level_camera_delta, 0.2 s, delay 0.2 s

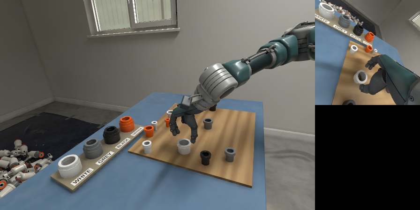R 60 332 501, 0 100 1, -66 0 75, 56, tips 15 11 125, 23 82 126, 7 82 125, -10 40 66, -21 39 60. Base. Camera 406, -3 40 92, 100 9 0

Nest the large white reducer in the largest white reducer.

R499525500500500500497t500502500i500498500m500497500r500500500l501500499 B500500500
